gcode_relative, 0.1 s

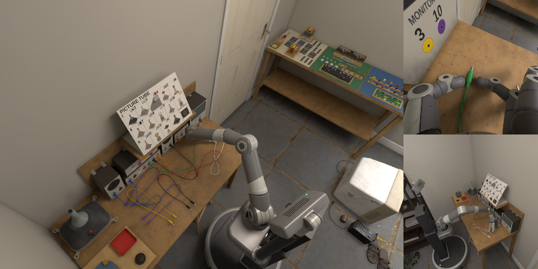R 712 -307 9, 11 -64 -76, -94 -31 13, 22, tips 0 -24 157, 30 122 159, 0 22 160, -30 129 153. Camera 117 593 1460, 33 -49 -81, -77 -63 7

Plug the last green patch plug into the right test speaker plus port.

G91 G1 X0.0 Y0.0 Z0.0 A0.0 B0.0 C0.0 S22.6
